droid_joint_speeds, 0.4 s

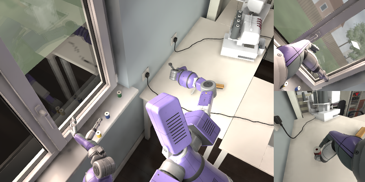R joints 71 81 -55 74 32 -70 152, 449 -734 52, 50 -38 -78, -61 -79 0, 13, tips 15 26 124, 16 63 125, 7 44 70, -10 40 61. L joints 117 43 -7 119 65 -90 120, 470 178 622, 47 -88 2, -88 -47 4, 96, tips 15 12 123, 21 -106 124, 4 -106 125, -13 -107 122. Torso joints 321. Camera -36 487 1557, 35 -47 -81, -84 -54 -4

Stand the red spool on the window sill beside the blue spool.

[0.06, 0.27, 0.13, 0.72, 0.08, -0.30, -0.06, 1.00, 0.000, 0.000, 0.000, 0.000, 0.000, 0.000, 0.000, 0.000, -0.009, 0.000, 0.003, -0.008, 0.00, 0.00, 0.00, 0.00, 0.00, 0.00, 0.00, 0.00, 0.000, 0.000, 0.000, 0.000, 0.000, 0.000, 0.000, 0.000, 0.000, 0.000, 0.000, 0.000, 0.000]
